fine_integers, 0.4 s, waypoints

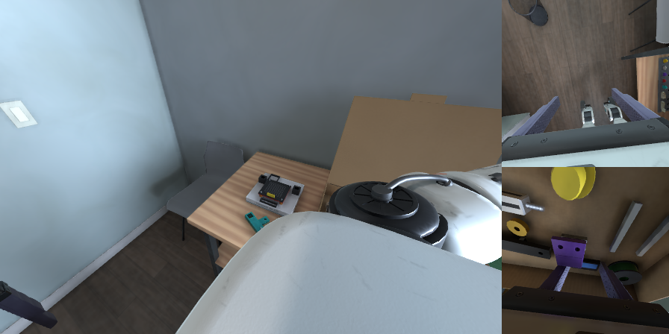R -214 -486 23, -1 57 -82, -100 -2 0, 69. L 479 95 192, 0 0 -100, 0 -100 0, 128. Base. Head -60 34. Camera 114 -77 591, 41 -72 -57, -87 -50 0
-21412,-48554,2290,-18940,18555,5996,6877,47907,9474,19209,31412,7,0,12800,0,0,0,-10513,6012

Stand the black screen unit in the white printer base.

-20434,-48653,5883,-18954,18552,5991,5766,47906,9470,19209,31412,6,0,12800,-16,-1,0,-10492,6012
